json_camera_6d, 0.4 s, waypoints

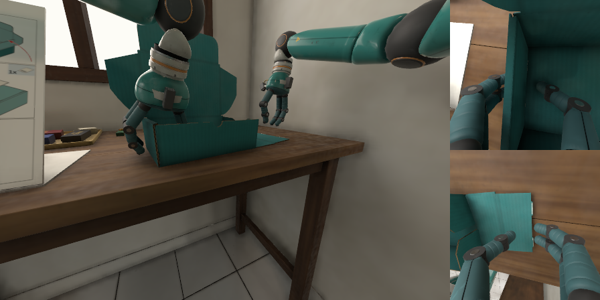R 157 -104 516, -17 97 18, 82 4 57, 30, tips 0 -24 145, 12 23 147, -12 23 147. L -151 -12 324, -37 80 47, 81 3 58, 39, tips 0 28 144, 12 -28 147, -12 -28 147. Base. Head -18 16. Camera 102, 0 -96 -27
{"right": {"position": [0.157, -0.104, 0.516], "rotation": [-0.548, -0.244, 0.800, 0.819, 0.038, 0.572], "gripper": 0.030, "thumb": [0.000, -0.024, 0.145], "index": [0.012, 0.023, 0.147], "middle": [-0.012, 0.023, 0.147]}, "left": {"position": [-0.151, -0.012, 0.324], "rotation": [-0.454, -0.598, 0.661, 0.812, 0.029, 0.583], "gripper": 0.039, "thumb": [0.000, 0.028, 0.144], "index": [0.012, -0.028, 0.147], "middle": [-0.012, -0.028, 0.147]}, "base": [0.000, 0.000, 0.000], "head": [-0.316, 0.279]}

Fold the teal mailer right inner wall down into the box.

{"right": {"position": [0.156, -0.083, 0.523], "rotation": [-0.547, -0.244, 0.801, 0.820, 0.038, 0.572], "gripper": 0.030, "thumb": [0.000, -0.025, 0.145], "index": [0.012, 0.023, 0.146], "middle": [-0.012, 0.023, 0.146]}, "left": {"position": [-0.153, 0.001, 0.328], "rotation": [-0.448, -0.591, 0.671, 0.809, 0.052, 0.585], "gripper": 0.054, "thumb": [0.000, 0.043, 0.148], "index": [0.012, -0.028, 0.147], "middle": [-0.012, -0.029, 0.147]}, "base": [0.000, 0.000, 0.000], "head": [-0.316, 0.279]}
